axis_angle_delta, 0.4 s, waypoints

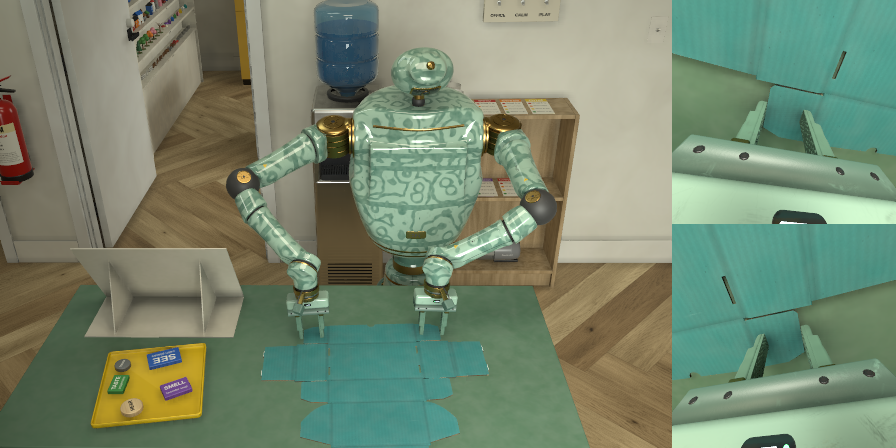R 434 -298 794, 6 6 -100, 5 -100 -5, 45. L 416 32 795, 7 -6 -100, 6 -100 6, 46. Base. Camera 1961 -135 2002, -87 -5 -49, -4 100 -3

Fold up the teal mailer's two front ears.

right position: 0.0 0.4 0.5; rotation: 0.99 -0.11 0.07 0.4; gripper: 4.5
left position: 0.1 -0.4 0.5; rotation: -0.96 -0.27 -0.03 0.7; gripper: 4.5
base: 0.0 0.0 0.0
